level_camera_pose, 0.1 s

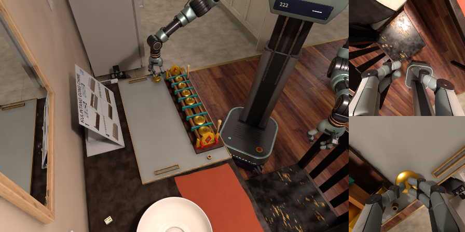R -112 983 1143, 0 100 0, -93 0 38, 4, tips 0 -11 145, 12 10 146, -12 9 146. L 603 833 532, 2 100 0, -93 1 38, 24, tips 0 21 145, 12 -20 147, -12 -20 146. Base. Camera 1800, 0 77 63, 100 0 0
R472746536500600500407500538004t500500500i500500500m500500500 L651708383502600500407501538024t500500500i500500500m500500500 B500500500

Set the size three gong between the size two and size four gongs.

R476735530499600500406499534000t500511495i500491496m500493497 L651708383501600500407501538024i500499500
